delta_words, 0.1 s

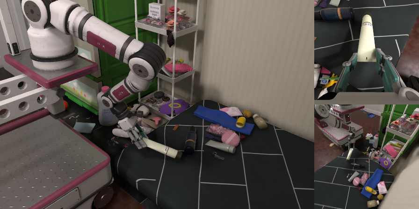R -66 802 991, 53 84 -13, -26 1 -97, 45. Camera 973, 0 52 85, 100 0 0

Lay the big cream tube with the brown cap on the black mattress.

R right 2 down 27 near 13 cw 2 close 9
